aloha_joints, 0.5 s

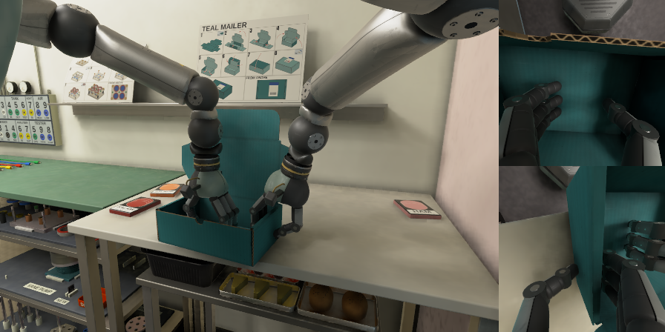R joints 75 59 -97 98 -56 1 41, 521 -268 35, 9 32 -94, 7 94 33, 15, tips 0 -13 142, 23 21 146, 0 20 146, -23 20 146. L joints 88 -14 -121 64 -61 11 76, 506 -117 20, 0 -1 -100, 10 99 -1, 61, tips 0 41 144, 23 -39 146, 0 -38 146, -23 -40 146. Torso joints 828. Base. Camera -68 -441 315, 91 35 -21, 36 -93 0
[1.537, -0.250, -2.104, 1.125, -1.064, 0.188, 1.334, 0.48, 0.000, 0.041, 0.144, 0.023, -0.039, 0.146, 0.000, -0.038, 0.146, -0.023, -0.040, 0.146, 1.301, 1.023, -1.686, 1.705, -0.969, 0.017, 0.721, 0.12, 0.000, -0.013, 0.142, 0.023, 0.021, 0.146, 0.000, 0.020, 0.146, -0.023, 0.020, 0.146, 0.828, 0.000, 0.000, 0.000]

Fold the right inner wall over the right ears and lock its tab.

[1.528, -0.261, -2.117, 1.109, -1.068, 0.189, 1.332, 0.49, 0.000, 0.040, 0.145, 0.023, -0.039, 0.147, 0.000, -0.038, 0.146, -0.023, -0.039, 0.147, 1.262, 1.079, -1.659, 1.684, -0.887, 0.134, 0.656, 0.00, 0.000, 0.007, 0.134, 0.023, 0.007, 0.143, 0.000, 0.006, 0.142, -0.023, 0.004, 0.142, 0.828, 0.000, 0.000, 0.000]
